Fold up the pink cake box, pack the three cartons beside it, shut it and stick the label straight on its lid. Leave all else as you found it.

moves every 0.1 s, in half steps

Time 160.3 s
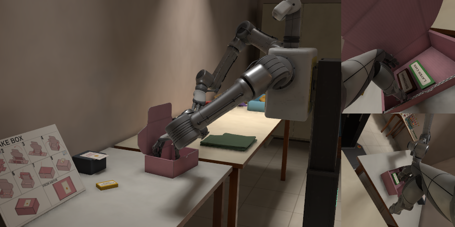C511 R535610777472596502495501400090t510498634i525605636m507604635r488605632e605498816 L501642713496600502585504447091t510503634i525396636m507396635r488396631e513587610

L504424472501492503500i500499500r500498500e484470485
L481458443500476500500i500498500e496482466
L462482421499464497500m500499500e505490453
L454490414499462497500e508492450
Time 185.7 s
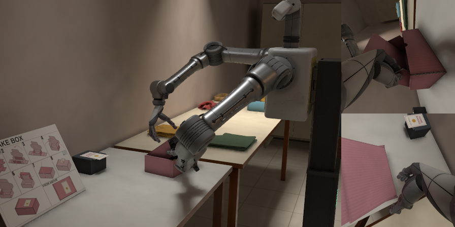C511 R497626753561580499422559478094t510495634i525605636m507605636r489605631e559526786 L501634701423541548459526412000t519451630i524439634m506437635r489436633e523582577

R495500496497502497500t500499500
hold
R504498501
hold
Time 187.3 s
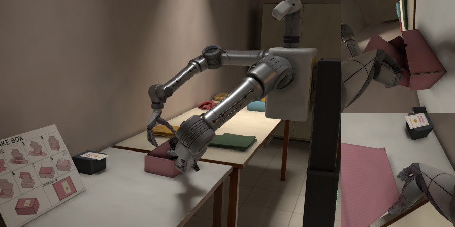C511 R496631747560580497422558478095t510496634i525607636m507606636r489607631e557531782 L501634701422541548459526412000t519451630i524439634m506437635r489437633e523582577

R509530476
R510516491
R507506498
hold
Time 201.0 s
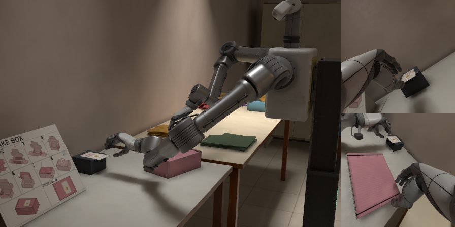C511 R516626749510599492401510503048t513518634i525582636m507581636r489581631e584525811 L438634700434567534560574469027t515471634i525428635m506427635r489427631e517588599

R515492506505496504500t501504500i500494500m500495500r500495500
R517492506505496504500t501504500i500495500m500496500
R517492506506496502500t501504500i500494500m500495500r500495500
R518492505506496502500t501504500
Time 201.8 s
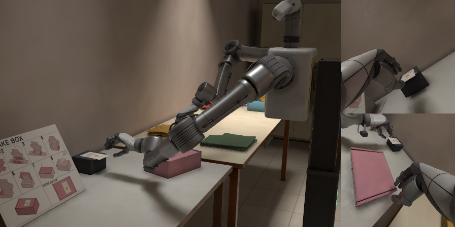C511 R522624752505600500400505498028t515527634i525571636m507571636r489572631e589524814 L438634701434567534560574469027t515471634i525428635m506427635r489427631e517588600

Rt500501500
Ri500499500
Rt500501500i501500500
Ri500499500
Rt500502500i500501500
R503500499t500502500
R501500496
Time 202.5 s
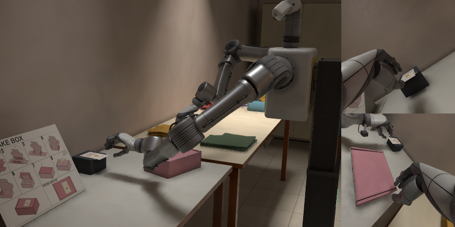C511 R522624752505600500400505498025t515530634i525570636m507571636r489572631e589524814 L438634701434567534560574469027t515471634i525428635m506427635r489427631e517588600

hold
R503498499
hold
L500498500
L482518508
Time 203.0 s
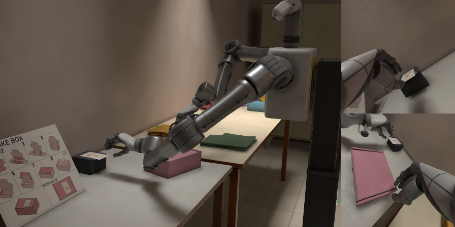C511 R522624752505600500400505498024t515531634i525571636m507571636r489572631e589524814 L438634701434567534560574469027t515471634i525428635m506427635r489427631e517588600

L455544522t500498500m500501500r500501500
L449544528r500502500
L457522524500498500500t501494499i500503500m500502500r500505500
L473506513t500498500i500502500m500502500r500502500
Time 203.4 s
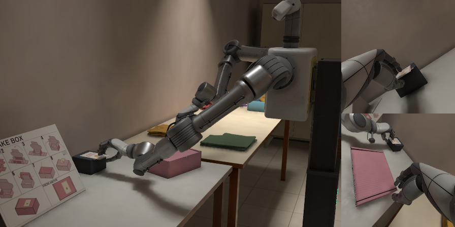C511 R522624752505600500400505498024t515531634i525571636m507571636r489572631e589524814 L428642705434567533560574469024t515468634i525428635m506429635r489430631e516591612

L489498507t500497500i500505500m500504500r500503500
Lt500497499i500502499m500501499
L500496500t500501500i500501500m500501500r500501500
Lt500501500
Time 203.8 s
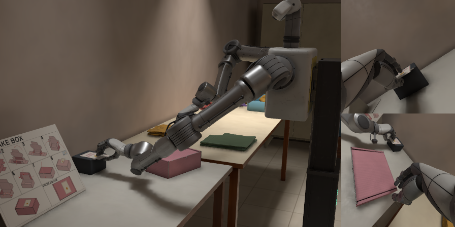C511 R522624752505600500400505498024t515531634i525571636m507571636r489572631e589524814 L426642706434567533560574470018t516465634i525432635m506431635r489433631e515591614

Lt500495499i500503500m500502500r500503500
Lt500499500i500501500r500502500
Lt500498500i500504500m500504500r500502500
Lt500499500i500501500m500501500
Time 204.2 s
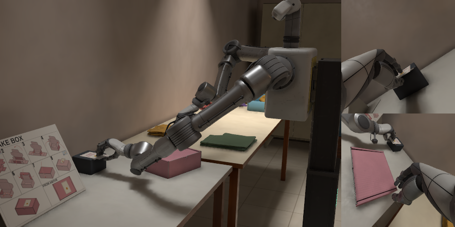C511 R522624752505600500400505498024t515531634i525571636m507571636r489572631e589524814 L426642707434567533560574470014t516464634i525434635m506434635r489435631e515591614

L503498499t500502500i500499500
Lt500499500i500501500m500501500
Lt500497500i500503500
Lt501491497i499506498m500503499
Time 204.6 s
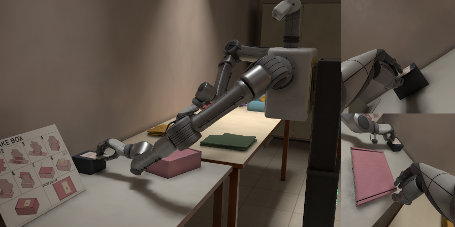C511 R522624752505600500400505498024t515531634i525571636m507571636r489572631e589524814 L426642706434567533560574470012t516463634i525436635m506435635r489435631e515591614

Lt500501500i500501500m500501500r500501500
Lt500500501i500501500m500503500r500503500
Lt499500500m500500501
Lt500492498i499504499m500502499
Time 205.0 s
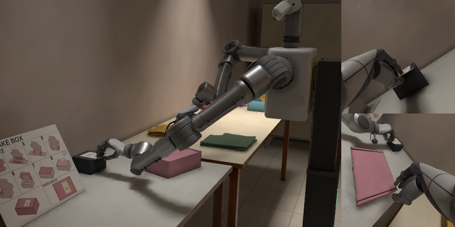C511 R522624752505600500400505498024t515531634i525571636m507571636r489572631e589524814 L426642707434567533560574470007t517461634i525438635m506437635r489437631e515591614

Lt500502501i500498501m500500501
Lm500499500
Lt500499500i500501500m500501500r500504500
Lt500492497i499505498m500503498
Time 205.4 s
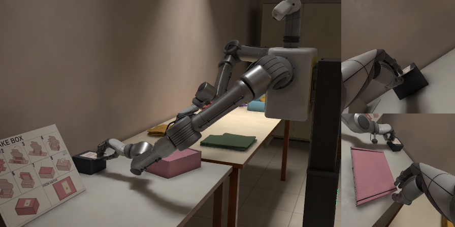C511 R522624752505600500400505498024t515531634i525571636m507571636r489572631e589524814 L426642707434567533560574470008t517461634i525437635m506437635r489439631e515591615

Lt501489496i499507498
Lt500492497i500504498
Lt500495498r500502499
Lt500495499
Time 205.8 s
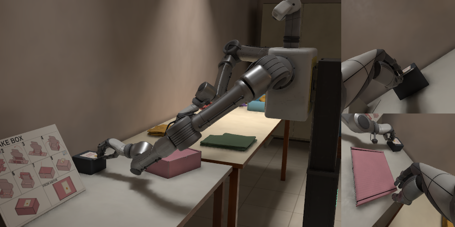C511 R522624752505600500400505498024t515531634i525571636m507571636r489572631e589524814 L426642706434567533560574470002t517457632i525439634m507438634r489441631e515591614

L502498501t500495499i499504499m500503500
L497482501t500493498i499505499m500503499
L492460505t500491497m500504499e485480501
L486446508t500492497i499505498
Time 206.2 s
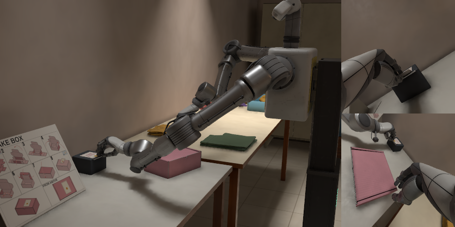C511 R522624752505600500400505498024t515531634i525571636m507571636r489572631e589524814 L425639707434567533560574470000t518455632i524441634m507440634r489442631e514589614

L486442508t500493497i499505498m500503499
L489442507t500494498
L492440505t499494498
L497438501t499494498
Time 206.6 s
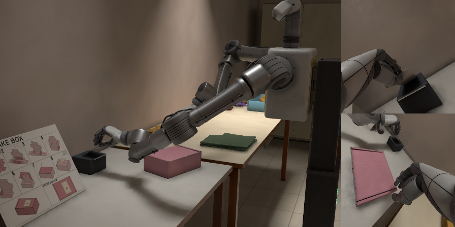C511 R522624752505600500400505498024t515531634i525571636m507571636r489572631e589524814 L422627709434567533560574470000t518454632i524442634m507441634r489443631e511584612

L510436497t499494498e488472481
L537446499501502503500t499494498e494478470
L567462504501506503500t499494498e501490468
L589480513500508500500t499494498e509504471
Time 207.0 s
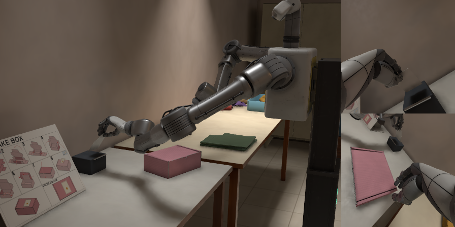C511 R522624752505600500400505498024t515531634i525571636m507571636r489572631e589524814 L429616709434567535559574469000t518454632i524441634m507441634r489443631e510580605

L600490519500508500500t499494498e512512481
L607500523500508500500t499494498e513518488
L604500525500510500500t499494498e512518492
L604502525500510500500t499494498e512520496
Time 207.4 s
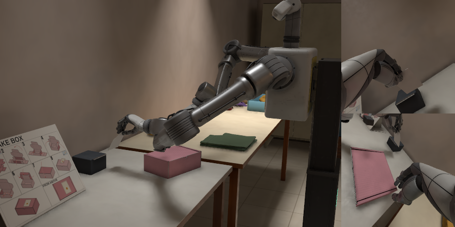C511 R522624752505600500400505498024t515531634i525571636m507571636r489572631e589524814 L451615714437567539557574465000t518454632i524441634m507441634r489443631e513583600

L605500523502510501500t499494498e513522499
L607500523502510501500t499494498e516524504
L607498523500510500500t499494498e516524508
L604500525500510500500t499494498m499503499e515526512
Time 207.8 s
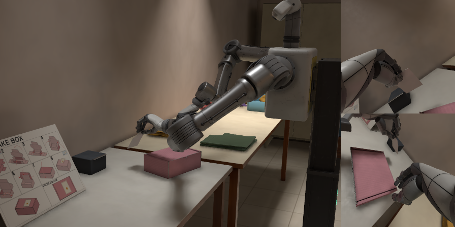C511 R522624752505600500400505498024t515531634i525571636m507571636r489572631e589524814 L473615719439567543554575461000t518454632i524441634m507441634r489443631e516587600

L604500525500510500500t499494498e515530516
L604500525500510500500t498494498i500505499e516530519
L605500523500508500500t498494498m500503499e519530522
L601500521500508500500t498493498i499506498e520532525
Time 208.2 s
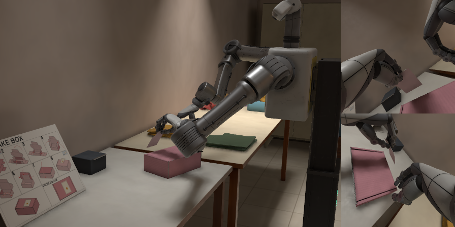C511 R522624752505600500400505498024t515531634i525571636m507571636r489572631e589524814 L496615724442567547552574458000t518454632i525442635m506441634r489443631e520594604

L593498520500508500500t498492497i499506498e519530524
L567500515500506500500t498492497m500504499
L538498508500504500500t498492497
Lt498492497m500504498
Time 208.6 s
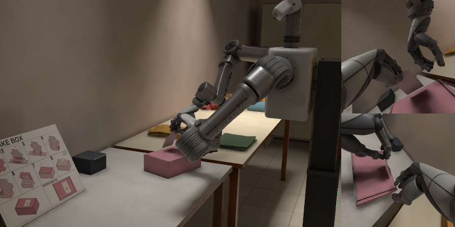C511 R522624752505600500400505498024t515531634i525571636m507571636r489572631e589524814 L510615727444567549549575455000t518454633i524442635m506442635r489443631e524599608

L504498500t498492497i499506498
Lt498491497
Lt498491497
Lt498491497
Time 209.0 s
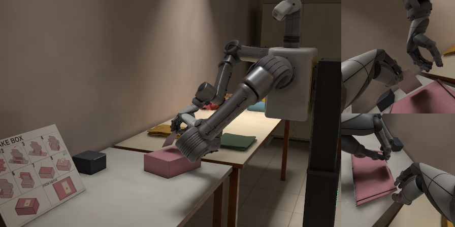C511 R522624752505600500400505498024t515531634i525571636m507571636r489572631e589524814 L511615728444567550549574455000t518454633i524442635m506442635r489443631e524599608

R496502494502502501500 L497510501t498491497
R490508488502504501500 L492524505499500502500t498491497
R485510484500506500500 L501534496t498491497i499507498
R482510485500506500500 L520538480t498491496i499507497e511510487
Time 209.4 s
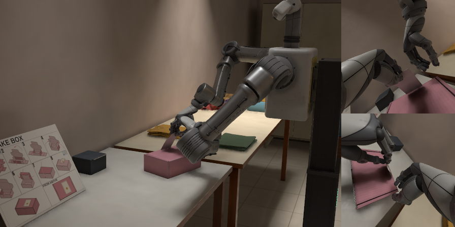C511 R520625750505600500400505501024t515531634i525571636m507571636r489572631e586526812 L510620728444567549549575455000t518454633i525442635m506442635r489443631e525601608

R483510483500506500500e471508480 L532542472t498491496m500505498
R486510482500506500500 L530544473t498491496
R485512484502506501500 L526548476t498491497
R485512484502506501500 L523552479t498490497
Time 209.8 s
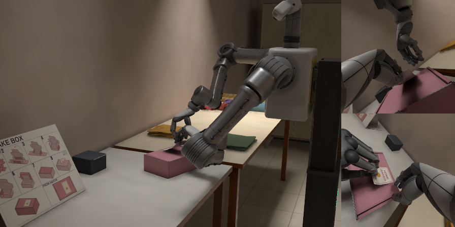C511 R516628747506600500400506505024t515531634i525571636m507571636r489572631e580528808 L516630723444566549549575455000t518455633i525443635m507442635r489443631e530604604

R474520467 L516538487t498490497
R462530443499502502500 L508514495t498490497
R463534441e446536450 Lt498490496
R473534453e460530459 L501498498t498490496
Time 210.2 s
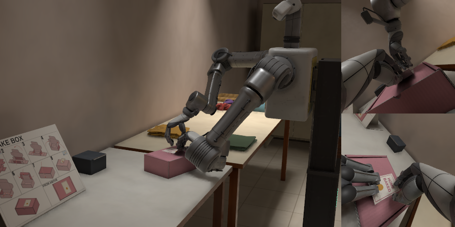C511 R509634737505600500400505507024t515531634i525571636m507571636r489572631e571535800 L518635721444567549549575455000t518454633i525442635m507442635r489443631e532606602

R485530473e478532474 Lt498491496e492492503
R495526490 Lt498492497i499506498m499504498
R503518499 Lt499496499i499503499m500502499
Lt500499500i500499500m500499500
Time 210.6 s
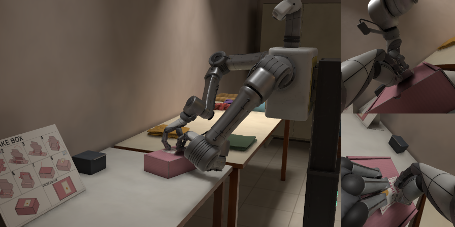C511 R506638734504600500400504507023t515530634i524568635m507570635r489572631e568539797 L518635721444566549549575455000t518456633i525443635m506442635r489443631e531605603

Lt500500499r500499500
Rt500501500i501503501 L503498499t500500499i500498500m500498500r500498500
Ri501504501m500502501 Lt500500499i500498500m500498500
Ri501505501 Lt500500499i500497500m500497500r500497500
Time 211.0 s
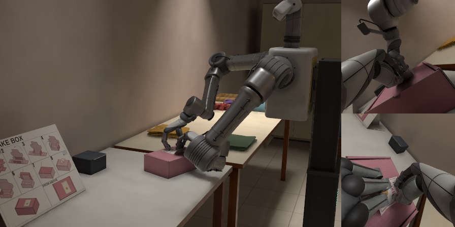C511 R506638734504600500400504507021t515531634i524567634m507569634r489572631e568540797 L518635721444567549549575455002t517459634i524441635m507440635r489441631e531606603

Ri501506502 Lt500500499m500497500r500497500
Rm500504502 Lt500498499i500499500m500499500r500499500
Ri501507502 L503496497t500501499i500497500m500496500r500495500
Rm500504502 L506498496t500501500i500498500m500498500r500497500
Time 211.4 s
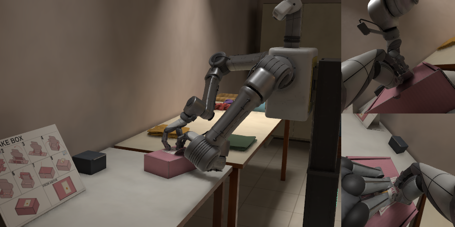C511 R506638733503600500400503507022t515531634i524568635m506569634r489572631e568540797 L518635721444567549549575455007t517461634i525438635m507437635r489438631e531606603

Ri501508502 L510498491t499504500i500496500m500496500r500495501
Ri502508502m500505502 L516500485t499504500
Ri502509502 L523500479i500497501
Rm500506503 L531498473t500501500r500499500
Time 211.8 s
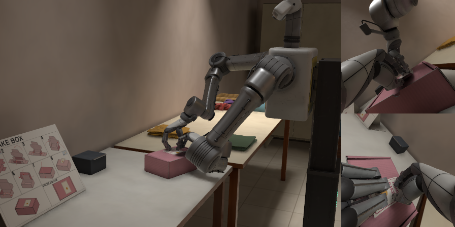C511 R507638733504600499400504507021t515531634i525566634m506568634r489572631e568540797 L520636719444566549549575455017t516467634i525434635m507434635r489433631e533606601

Ri501511503 L534496472
Ri501512503m500507504 L534498472
Ri501513503m500508504 L526498478
R503514508i501514503 L518496486e499498491
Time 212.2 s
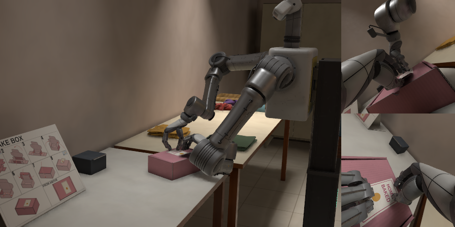C511 R507638733504600500400504507021t515531634i525567634m506568635r489572631e568540797 L525636714444566550549575455017t516467634i525433636m507433635r489433631e536607597

Ri501514503m500509503 L509496493498500499500t500499500
Ri501514503
Ri501514503
Rm501508503
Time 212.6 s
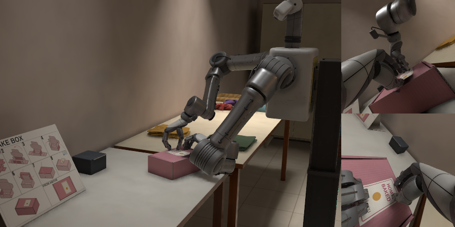C511 R507638733503600500400503507023t515531634i525569635m506570635r489572631e569540797 L526636713444567549549574455016t516466634i525433636m507433635r489433631e535607597

Ri501515503
hold
hold
Ri501515503 L497502501
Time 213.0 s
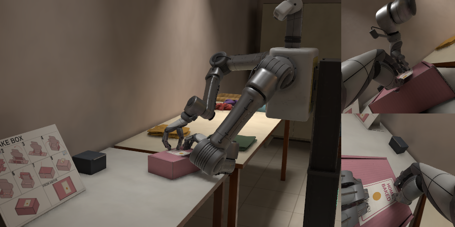C511 R507638733503600499400503507024t515531634i525569635m506571636r489572631e569540797 L526636713444567549549574454016t516466634i525433636m507433635r489433631e535607597

hold
hold
Ri501516502 L517516461501502498500
Ri501517502 L531534424
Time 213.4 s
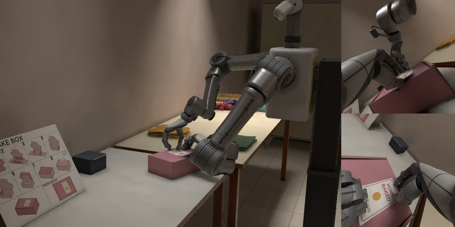C511 R507638733503600499400503507023t515531634i525569635m507571636r489572631e569540797 L526636713444567549549575455016t516465634i525433636m507433635r489433631e536607594

L529548423503502499500e520488441
R505516504m500506502 L521558444t497514504
R511510500m500497499 L506558472t495525507
R521506491m499494498 L497556492t493537511
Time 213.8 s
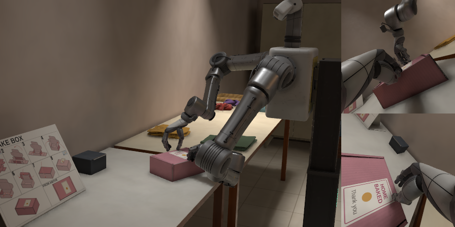C511 R508638733504600499400504507032t516532634i526583637m507576637r489572631e569540797 L531644700444565552548576456000t522436623i525429636m507430635r489433631e540605586

R530500473i499492499 L491550501t491547514m499504501
R537500465t500498501i499487499m500497499e490506488 Lt490555514m499506501
R495502502500500500500t500499500i500483498 L497502501500500500500t489562514
R486506510i500478497m501494498 Lt488564513i499506498m499508501
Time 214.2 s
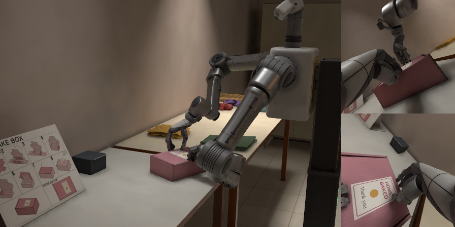C511 R510638730502600500400502509033t515530635i524584637m506574636r489572631e568541797 L531643700444563553547577458000t521440624i525431636m506432635r489433631e540606586

Ri500481497m501496499 Lt489560511i500503499m500503500r500499500
Ri500488498 Li501500500m500499500
Rt500502500i501487497m500499500 Li500499500
Rt500502500i500486497 Lt490555508m500498500
